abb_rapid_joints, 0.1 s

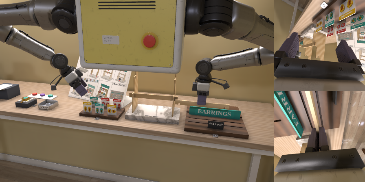R joints 62 57 -100 125 57 -73 -14, 348 -245 108, 0 0 -100, -100 3 0, 5. L joints 31 93 -80 135 65 -22 -19, 266 324 155, 26 -51 -82, 89 45 0, 94. Torso joints 586. Base. Camera -703 -172 508, 92 21 -32, 23 -97 0
T_ROB_R: MoveAbsJ [62.0,57.3,-99.5,125.4,57.0,-73.1,-14.1], vmax, fine, tool0;
T_ROB_R: g_MoveTo 4.9;
T_ROB_L: MoveAbsJ [31.1,92.7,-80.1,135.2,65.3,-22.0,-19.3], vmax, fine, tool0;
T_ROB_L: g_MoveTo 94.0;
Set_torso [585.8];
Set_base [0.0,0.0,0.0];

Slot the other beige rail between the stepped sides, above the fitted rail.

T_ROB_R: MoveAbsJ [64.1,52.0,-97.4,128.9,59.4,-79.3,-8.0], vmax, fine, tool0;
T_ROB_R: g_MoveTo 0.0;
T_ROB_L: MoveAbsJ [31.2,92.7,-80.1,135.2,65.4,-22.0,-19.3], vmax, fine, tool0;
